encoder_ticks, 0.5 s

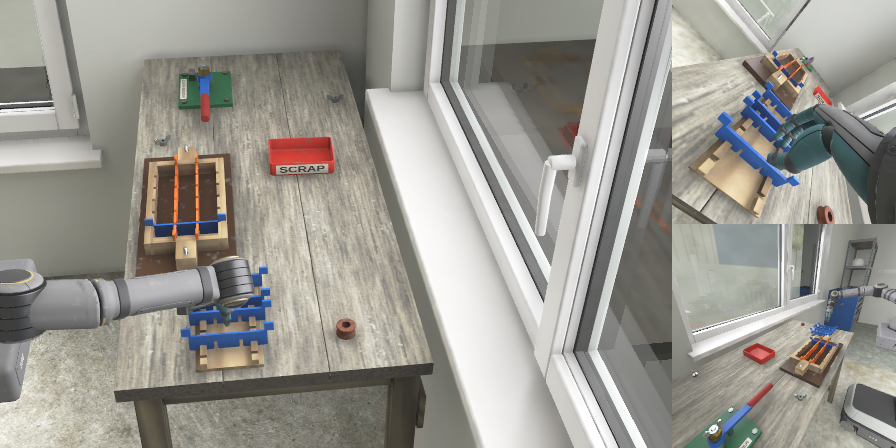R joints 55 77 75 79 -32 67 -82, 519 12 88, 0 9 -100, 1 100 9, 18, tips 13 24 104, 20 55 105, 6 55 105. Torso joints 530. Base. Camera 536 -1157 1151, 12 79 -60, 99 -14 1
2673,2927,2902,2952,1687,2808,1118,18,13,24,104,20,55,105,6,55,105,530,0,0,2048

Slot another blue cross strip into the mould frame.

2658,2980,2855,2941,1665,2764,1081,17,13,24,104,20,55,105,5,54,105,530,0,0,2048
